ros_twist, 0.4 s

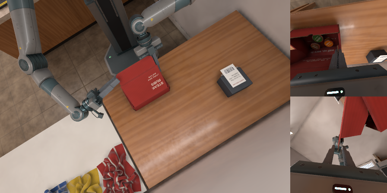R 589 -120 218, -21 96 17, -75 -5 -65, 32. L 603 93 131, 53 4 -85, -11 99 -3, 3. Base. Camera 957 -9 922, -30 -3 -95, 41 90 -16

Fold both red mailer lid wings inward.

right_twist: {linear: {x: 0.001, y: 0.105, z: 0.000}, angular: {x: -0.01, y: 0.00, z: 0.04}}
right_gripper: {position: 0.032}
left_twist: {linear: {x: 0.000, y: 0.001, z: 0.000}, angular: {x: 0.00, y: 0.00, z: 0.00}}
left_gripper: {position: 0.005}
cmd_vel: {linear: {x: 0.000, y: 0.000}, angular: {z: 0.000}}
